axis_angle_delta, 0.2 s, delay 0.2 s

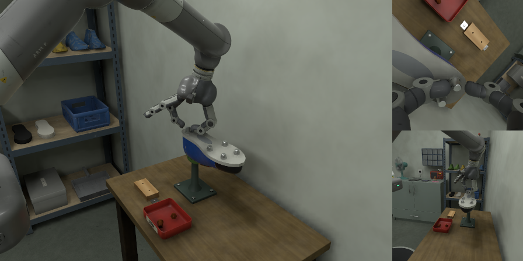R 650 113 232, -16 21 -96, -57 78 26, 19, tips 0 -22 158, 30 124 157, 0 20 160, -30 123 158. Camera 128 -648 644, 54 73 -41, 81 -59 0

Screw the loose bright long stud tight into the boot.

position: 0.0 0.0 0.0; rotation: -0.18 0.24 -0.96 0.5; gripper: 0.9; thumb: 0.0 0.5 0.0; index: 0.0 0.0 0.1; middle: 0.0 -0.4 0.0; ring: 0.0 0.2 -0.2
